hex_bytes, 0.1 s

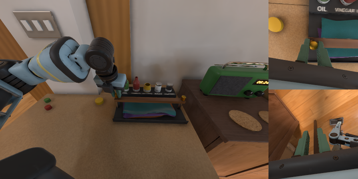R 437 316 -153, 0 100 1, -37 1 -93, 20. L -84 278 319, 5 96 27, 98 1 -21, 18. Base. Head 22 38. Camera 378, 0 62 79, 100 0 0

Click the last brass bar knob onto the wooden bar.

800800800800800800D1C7FC80080F800800800FFF800800800800800
